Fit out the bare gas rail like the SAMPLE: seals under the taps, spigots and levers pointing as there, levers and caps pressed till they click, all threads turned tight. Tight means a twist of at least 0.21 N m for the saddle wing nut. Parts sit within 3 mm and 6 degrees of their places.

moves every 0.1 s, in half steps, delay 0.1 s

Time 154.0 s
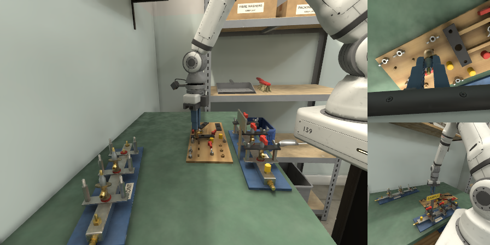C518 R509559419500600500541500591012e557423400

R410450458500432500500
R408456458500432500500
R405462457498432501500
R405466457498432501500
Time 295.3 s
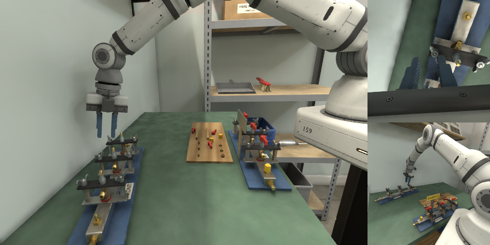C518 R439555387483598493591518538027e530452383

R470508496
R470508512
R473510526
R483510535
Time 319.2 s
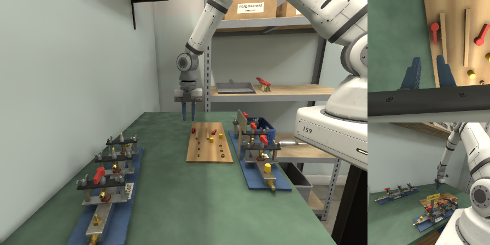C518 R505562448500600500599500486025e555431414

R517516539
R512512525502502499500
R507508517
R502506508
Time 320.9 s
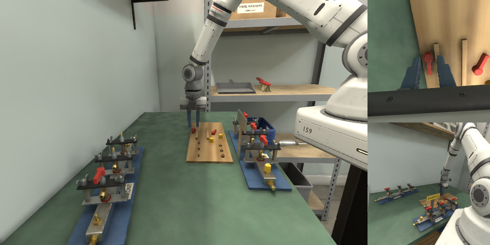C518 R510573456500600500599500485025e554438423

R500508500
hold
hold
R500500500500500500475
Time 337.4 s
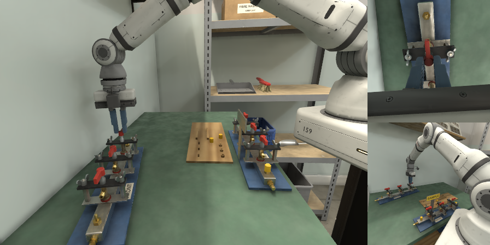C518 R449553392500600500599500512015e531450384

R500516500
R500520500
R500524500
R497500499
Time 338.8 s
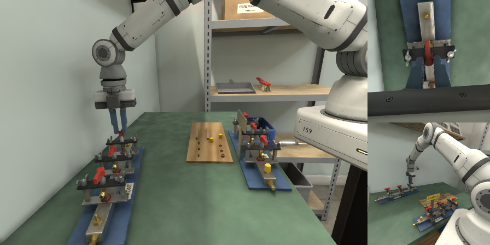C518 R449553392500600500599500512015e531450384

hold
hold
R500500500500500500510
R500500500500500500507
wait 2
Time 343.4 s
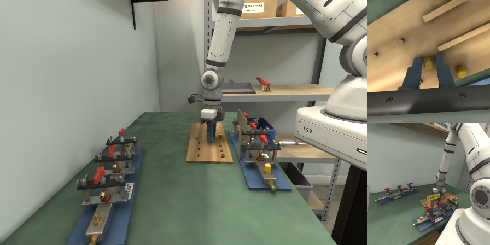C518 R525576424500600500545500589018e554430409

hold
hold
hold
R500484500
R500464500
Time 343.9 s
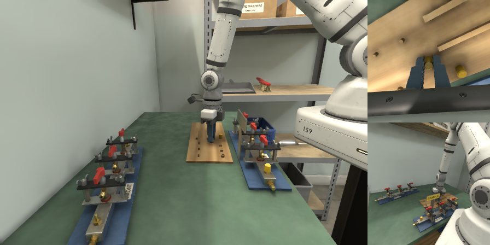C518 R525576424500600500545500589014e554430409

R502442499
R499428494
R481426470
R464432444500502500500
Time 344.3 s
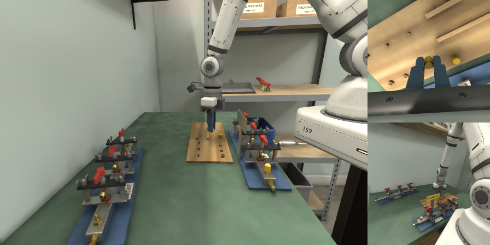C518 R525563423499600500545500589014e561422405

R452442426
R449448421
R445454418499502498500
R444460417
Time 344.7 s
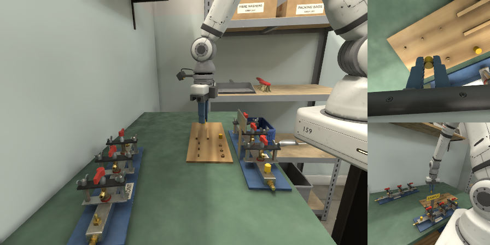C518 R514551407500600501546500589014e566416393

R443464415
R443466415498502501500
R443468415
R442472413
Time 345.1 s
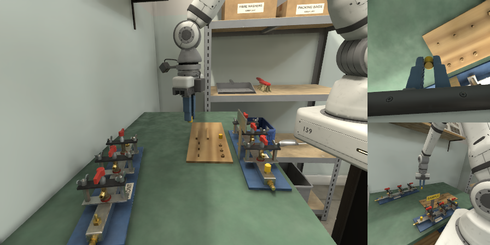C518 R502543389500600500548500588014e565415383

R441474411
R443478410500502500500
R443482410
R441486411498502501500
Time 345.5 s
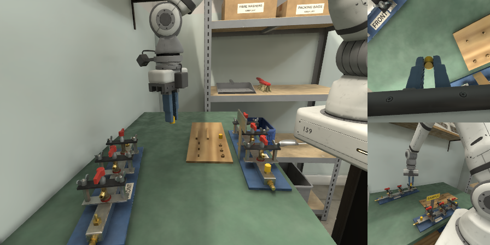C518 R490538370500600501548499587014e561417374

R440488410
R440494410
R440502410501502502500
R440510410
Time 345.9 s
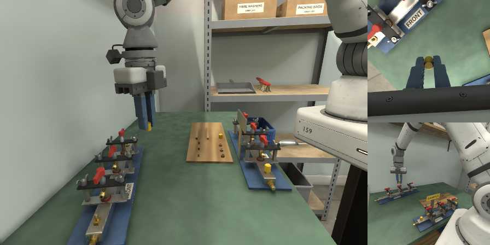C518 R477536351500600500549499587014e554424366

R441518411498502501500
R443530415
R449548421
R455562431
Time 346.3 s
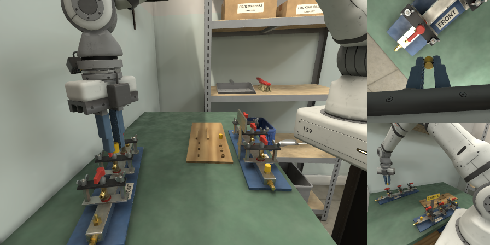C518 R464541332500600500550500586014e544435356

R467570450499502503500
R478570469
R489560484
R493548492
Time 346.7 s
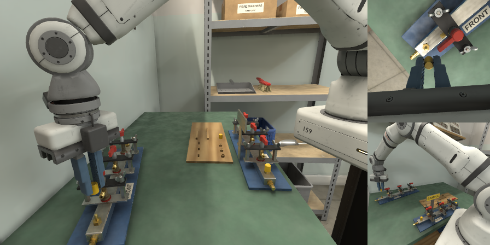C518 R458555322500600500551500586014e536450348

R498532497
R500522500
R500510500
R500506500
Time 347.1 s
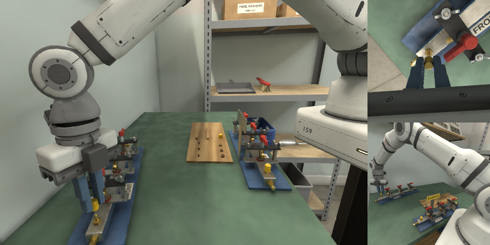C518 R458562322499600500551500586014e534455347

hold
hold
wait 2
R500504500
R500506500
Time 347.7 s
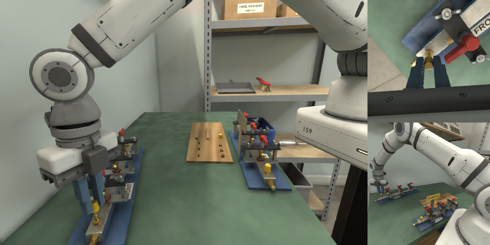C518 R457563322499600500551500586014e534455347

R500508500501502497500
R501508502
R500510500500500500500
R500510500
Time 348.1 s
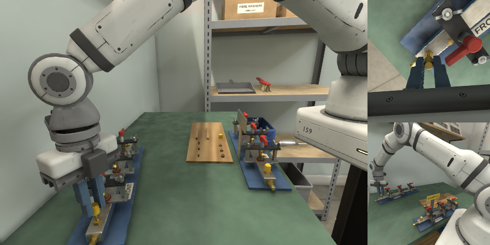C518 R458564322501600500552499586014e533457347

R500510500
R500510500
R500510500
R502510499
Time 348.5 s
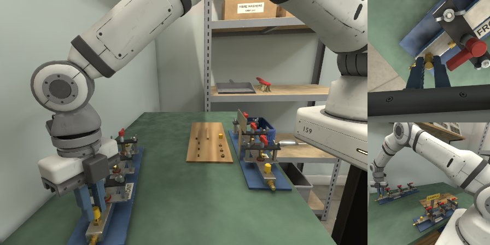C518 R457567322500600500552500586014e532458347

R502512499
R500512500
R500512500
R502514499
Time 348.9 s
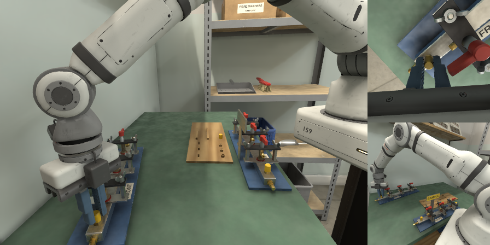C518 R457569322500600500552500586014e532459346

R502518499
R502524499
R497502499500500500500
hold
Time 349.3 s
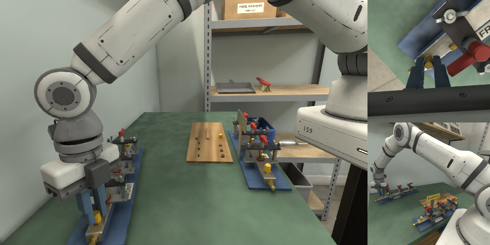C518 R457569322499600500552500586014e532460346

hold
hold
hold
R497498499
R497494499
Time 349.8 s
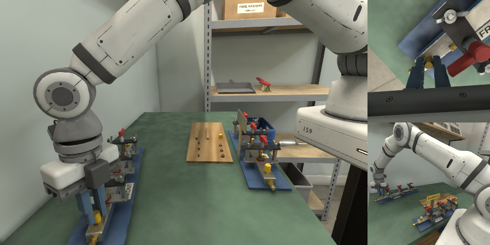C518 R457569322500600500552500586014e532459346

hold
hold
R500500500500500500500
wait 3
R500500500500500500510
R500500500500500500509
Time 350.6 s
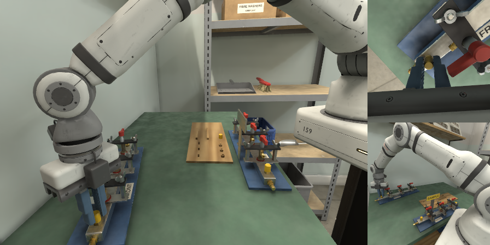C518 R457569322500600500552500586014e532459346

hold
hold
hold
hold
R500492500
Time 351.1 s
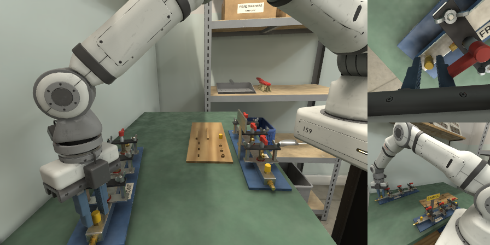C518 R457569322500600500552500586023e532459346

R500474500
R500454500
R500434500
R504424507500500500503
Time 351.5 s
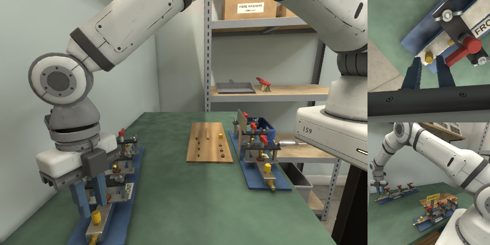C518 R457562322500600500552500586023e533456347

R519424526500498500500
R537438550500496500500
R552462572500494500500
R558484584500494500500
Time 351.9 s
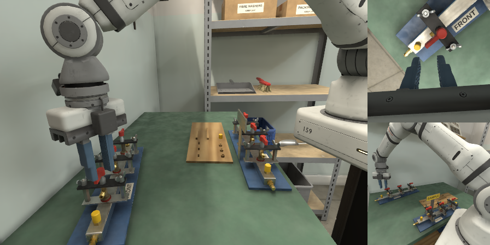C518 R462548329499600500550500587026e539444351

R561494589500494500500
R563498588502492499500
R563500588501492497500
R563502588501494497500
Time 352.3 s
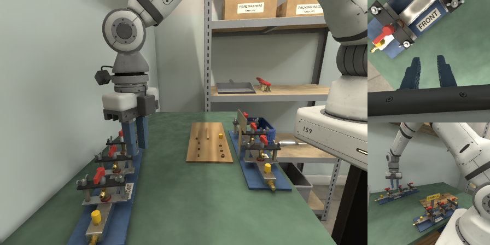C518 R476547348499600500545500589026e547431361

R561504589500494500500
R563506588500494500500
R563506588502494499500
R561508589502494499500
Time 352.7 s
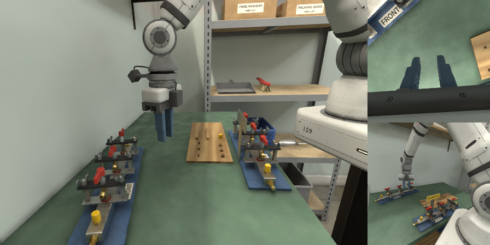C518 R489548367499600500541501591026e554423370

R561508589500494500500
R563508588500494500500
R562510587502494499500
R560512588502494499500
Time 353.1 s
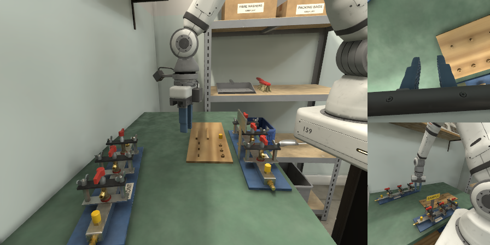C518 R502550386499600500537501593026e560418380

R560512588501492497500
R561512589499492498500
R560512588500494500500
R562514587502494499500
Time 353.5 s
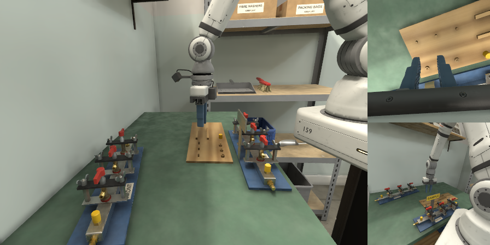C518 R515552405500600499532501595026e565416390

R562516587502494499500
R558518582502494499500
R551518575502494499500
R541516562
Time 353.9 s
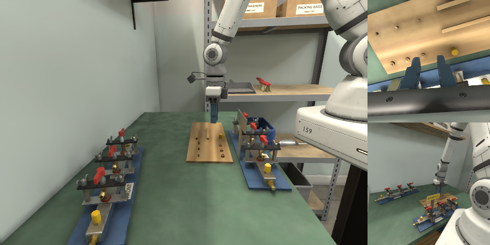C518 R528556423500600499527501596026e569416401

R532514549500496500500
R524512535
R515512523502498499500
R510510513
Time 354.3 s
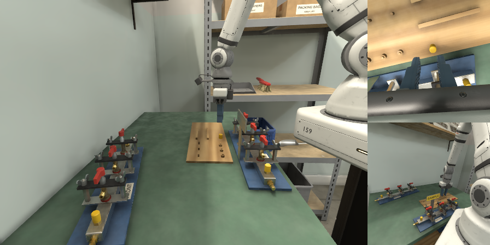C518 R535559432499600499525501597026e570417408

R504506507
hold
R500500500
hold
hold
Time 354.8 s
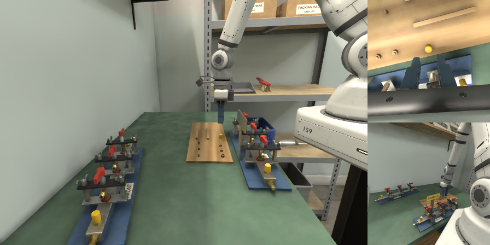C518 R536560433500600500525500597026e570418410

R500508500
R500518500
R499528498
R501534497
R500540500
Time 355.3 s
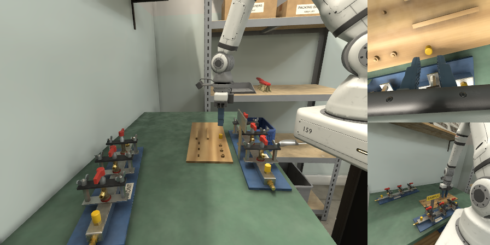C518 R536564433500600500525500597026e568420411

R500540500
R500536500
R500530500
R500522500
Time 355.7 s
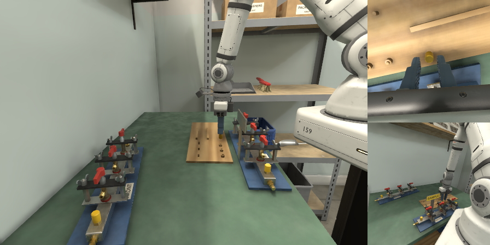C518 R536572433500600500525500597026e562426415

R500516500
R500510500
R500504500
hold
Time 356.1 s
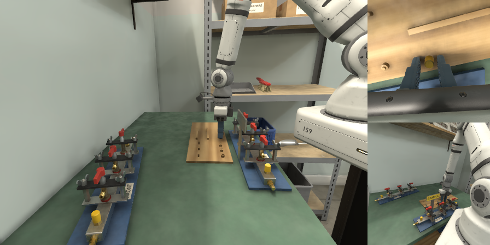C518 R536576433500600500525500597026e559428416

R500500500500500500474
hold
hold
hold
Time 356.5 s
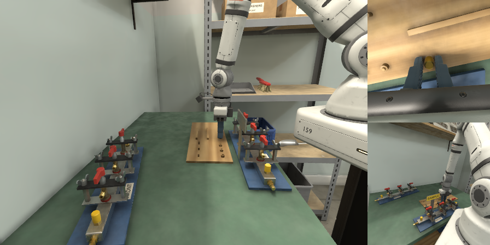C518 R536576433500600500525500597015e559429416

hold
hold
R502486499
R502468499
R500446500
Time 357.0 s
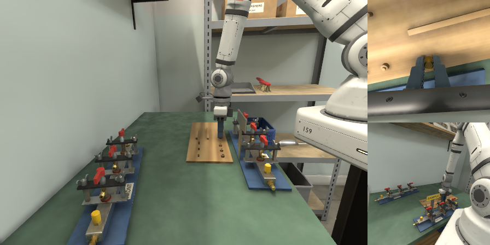C518 R536575433500600500525500597014e560428416

R493432499
R462440489500504500500
R426458477500508500500
R404476471500508500500
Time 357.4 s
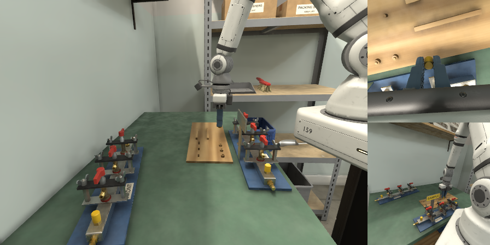C518 R533563432500600500526500597014e567420410

R401486471500508500500
R401490470498508501500
R400492469498508501500
R398494470498508501500
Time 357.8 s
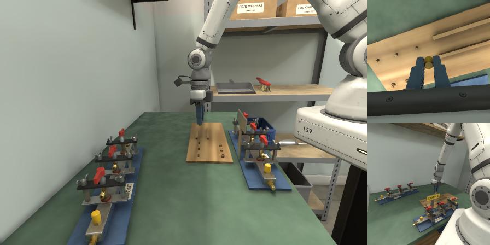C518 R512559426500600500532500595014e559423404

R400498469501510502500
R401500470501510502500
R400500469500508500500
R398500470498508501500
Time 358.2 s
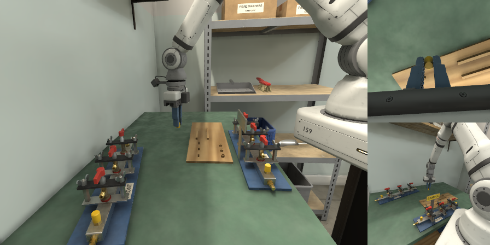C518 R490558420500600500538500592014e550430399

R399502471499508503500
R401504471501508502500
R403506470500508500500
R411508472500508500500
